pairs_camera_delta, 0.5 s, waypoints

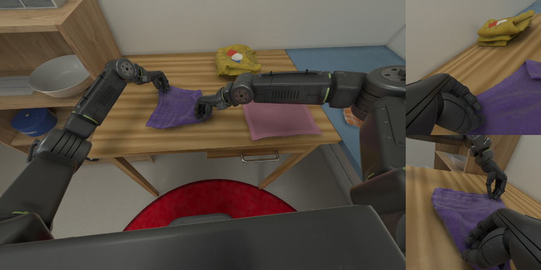R -11 -65 590, -30 70 64, -71 -61 34, 7, tips 13 30 105, 18 49 105, 4 49 105, -10 48 102, -23 51 91. L -160 -196 679, 35 53 77, -36 84 -42, 5, tips 13 -31 104, 17 -48 105, 3 -48 105, -11 -49 102, -23 -51 92. Base. Head -6 57. Camera 1264, 0 -54 -84

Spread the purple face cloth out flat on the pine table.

R: position x=+19 y=+18 z=-10 rotation rx=-0.3 ry=+0.1 rz=+0.0 thumb thumb_x=+0 thumb_y=+0 thumb_z=+0 middle middle_x=+0 middle_y=+0 middle_z=+0 ring ring_x=+0 ring_y=-1 ring_z=+0 little little_x=+0 little_y=+0 little_z=+0 | L: position x=+0 y=+2 z=+4 rotation rx=-1.1 ry=+0.4 rz=+0.0 grip=+1 thumb thumb_x=+0 thumb_y=+0 thumb_z=+0 index index_x=+0 index_y=+1 index_z=+0 middle middle_x=+0 middle_y=-1 middle_z=+1 ring ring_x=-1 ring_y=-5 ring_z=+2 little little_x=+0 little_y=-1 little_z=+0 | base forward=+1 left=+0 turn_left=+0.0 | head pan=+0.0 tilt=-0.1
